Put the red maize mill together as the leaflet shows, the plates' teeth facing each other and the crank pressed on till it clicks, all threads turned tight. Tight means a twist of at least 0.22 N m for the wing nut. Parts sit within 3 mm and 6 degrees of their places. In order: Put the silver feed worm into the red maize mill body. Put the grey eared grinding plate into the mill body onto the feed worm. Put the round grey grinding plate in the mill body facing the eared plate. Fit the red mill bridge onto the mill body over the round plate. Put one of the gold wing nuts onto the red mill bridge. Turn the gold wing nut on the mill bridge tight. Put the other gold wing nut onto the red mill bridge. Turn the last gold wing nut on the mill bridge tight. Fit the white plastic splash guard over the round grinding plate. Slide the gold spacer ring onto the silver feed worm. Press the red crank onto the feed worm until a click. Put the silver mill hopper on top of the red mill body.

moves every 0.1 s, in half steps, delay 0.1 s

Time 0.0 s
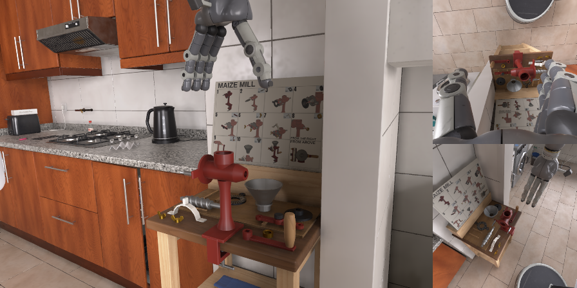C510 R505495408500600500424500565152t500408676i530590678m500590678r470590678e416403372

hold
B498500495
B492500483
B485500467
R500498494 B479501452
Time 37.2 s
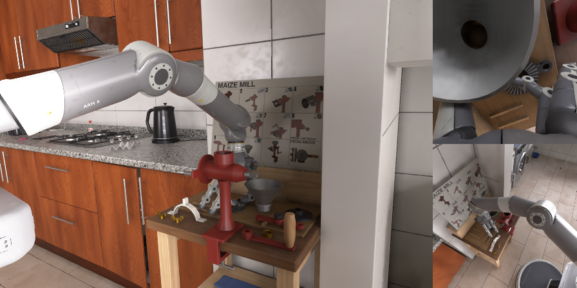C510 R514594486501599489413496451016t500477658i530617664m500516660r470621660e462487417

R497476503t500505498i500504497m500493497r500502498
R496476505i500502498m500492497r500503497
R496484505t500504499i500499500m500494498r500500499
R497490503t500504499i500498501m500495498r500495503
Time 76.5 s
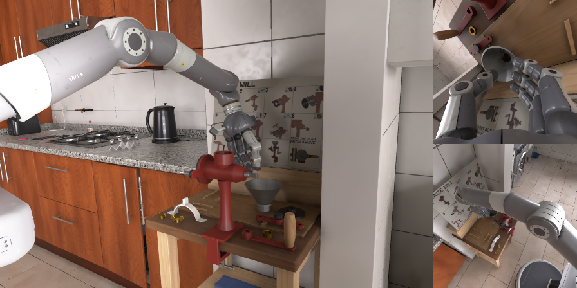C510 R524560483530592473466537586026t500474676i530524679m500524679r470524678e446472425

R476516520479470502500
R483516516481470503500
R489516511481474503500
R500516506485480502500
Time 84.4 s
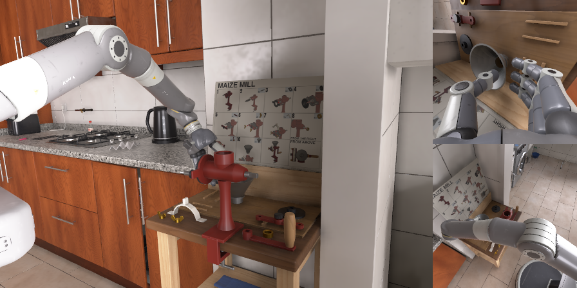C510 R499572501547585475425553540026t500475676i530523678m500523678r470523678e432473435

R480442511i500507500
R488460507
Rr500503500
R502500501t500498500
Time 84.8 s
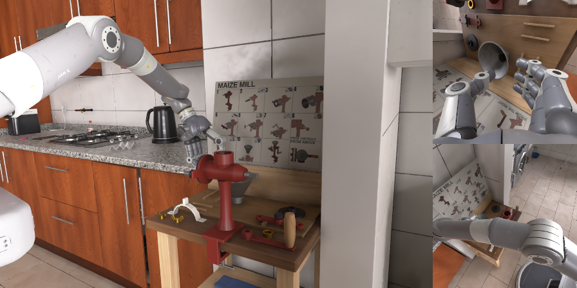C510 R495561503547585475425553540040t500468676i530531678m500531678r470531678e428468434

hold
Ri500501500m500501500r500501500
Rt500491503i500513503m500509502r500514503
Rt500473506i500540504m500527505r500543503
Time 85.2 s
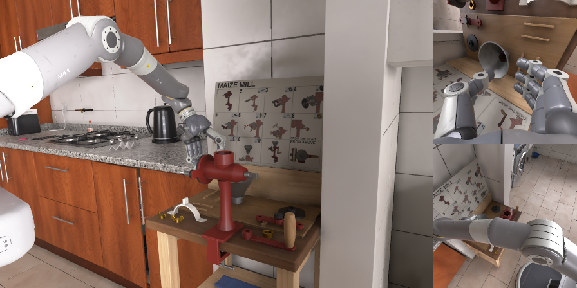C510 R495561503547585475425553540044t500465676i530532678m500532678r470533678e428468434

Rt500454503i500575489m500541502r500566494
Rt500450497i500569483m500548497r500574479
Rt500464495i500553476m500535495r500546483
Ri500524486r500524486
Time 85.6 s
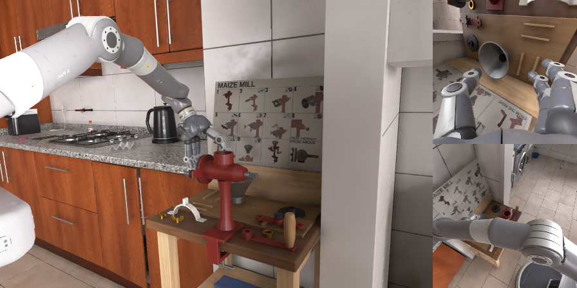C510 R495561503547585475425553540119t500428681i530597675m500570682r470594676e428468434

Rt500490497i500514489r500513490
Rt500496498
R502500499t500502499m500496500
R510498494501500502500t500511500m500489500
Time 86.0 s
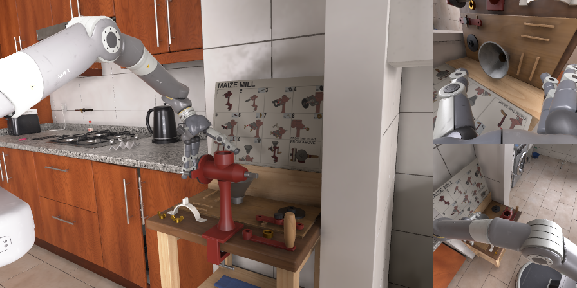C510 R495561503547585475425553540152t500408676i530621660m500590678r470622659e428468434

R519494491505502505500t500511500m500489500
R526492489506502508500t500510499m500490499
R530490488506500510500t500508499m500490499
R531492486506500510500t500507499m500489499
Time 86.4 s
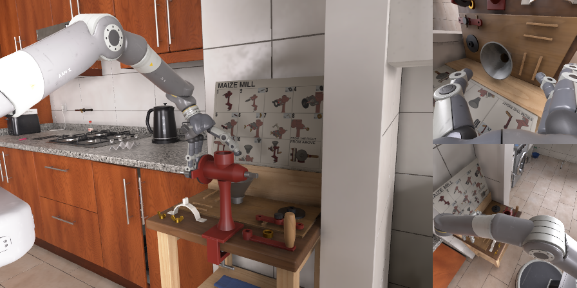C510 R498560502544587477424549542135t500420677i530619662m500578679r470624657e431467432

R531494484506502508500t500506500m500488500
R531494484506502508500t500506500m500487500
R531494484506502508500t500507500m500487501
R532494482504502507500t500508500m500487500
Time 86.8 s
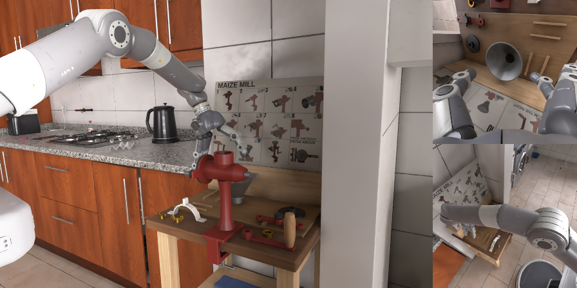C510 R504559499538590480421543544116t500426676i530619662m500566678r470624657e437466428

R530494483504500509500t500508500m500488500
R530496483504500509500t500509500m500488500
R530498481504502507500t500509500m500488500
R530498481505502505500t500510500m500488500
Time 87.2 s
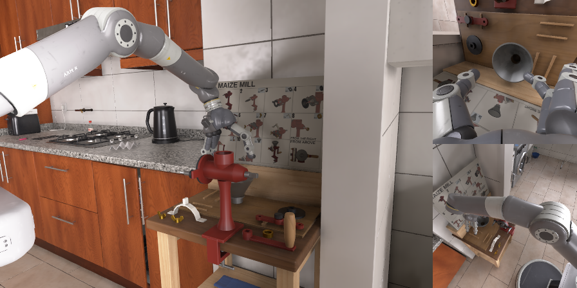C510 R511557495531593483419536546091t500435676i530619662m500549678r470624657e442467424

R530498481506502508500t500510500m500488500e529504477
R530498481504502507500t500510500m500488500
R531500479504500507500t500509500m500495500
R528500481504500507500t500511500m500495500
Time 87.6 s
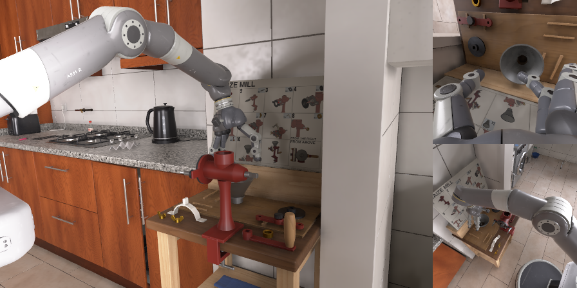C510 R518557490526595486418530549066t500446676i530619662m500535678r470624657e447468420

R529500479505502505500t500512500
R529502479505502505500t500512500
R529502479503502505500t500512500
R528502481502500507500t500503499i500505496m500494499
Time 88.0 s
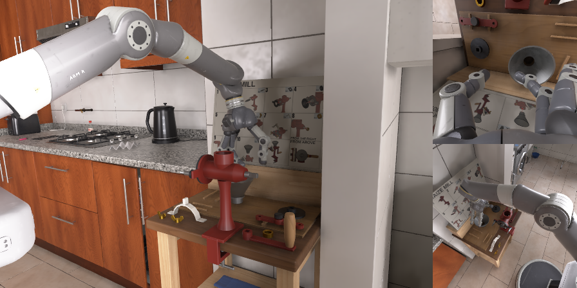C510 R524557487522597488417525550052t500456676i530619662m500531678r470624657e452469417

R529504479504500507500t500512497i500502498m500481494r500495504
R529504479505502505500t500503499i500505495m500498499r500500499
R527504478503502505500t500511498i500502498m500491497r500496503
R526506480503500505500t500500501m500512503r500503497
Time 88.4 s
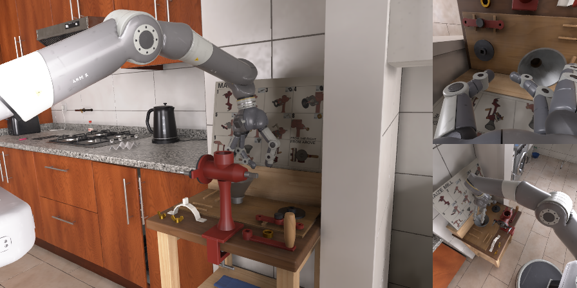C510 R531558481516598491416519552029t500467675i530619662m500519675r470621660e456471414

R527508478505500505500
R527506478505502505500
R527506478503502505500m500504501r500502499
R526510480503500505500
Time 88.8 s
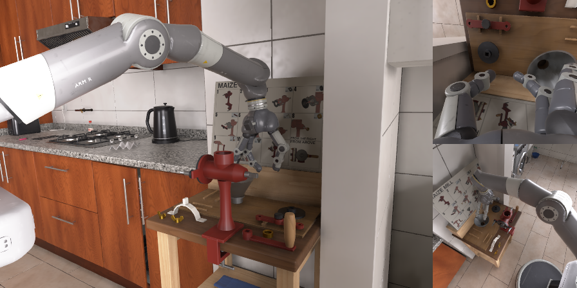C510 R536560477512599494416514552038t500468675i530619662m500529678r470624657e461474411

R526512480503500505500
R525512478503502505500
R524514480503502505500
R524516480503500505500
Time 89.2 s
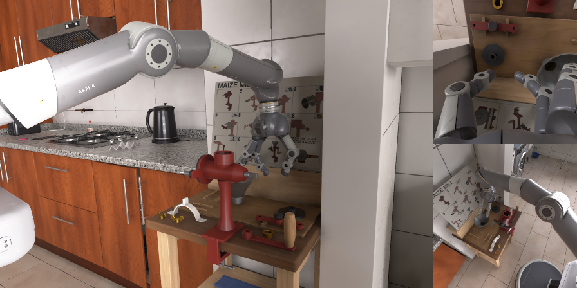C510 R542562472508600496416509553040t500468676i530619662m500530678r470625657e464479409

R522518479503500505500
R522518481
R521520483501502504500
R518524486501502504500
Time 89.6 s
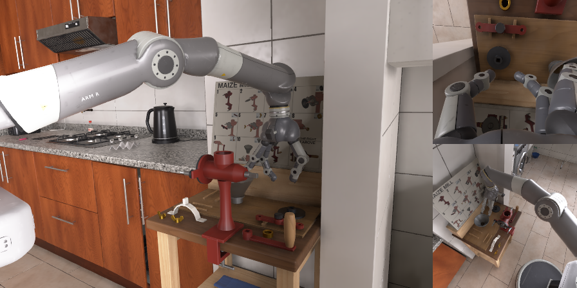C510 R547566468505600498416505554040t500468676i530619662m500530678r470625657e468484407

R518528486503500503500
R513528489503500503500
R510528493
R507534496499500502500
